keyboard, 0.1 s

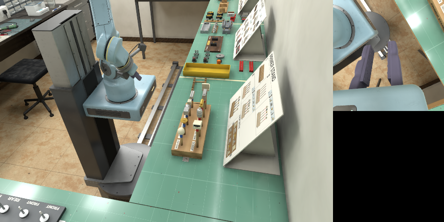R -150 509 885, 34 84 42, 79 -1 -61, 23. Base. Camera 743, -4 61 79, 100 7 0

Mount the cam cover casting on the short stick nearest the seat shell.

> a11 r4 s1 e1
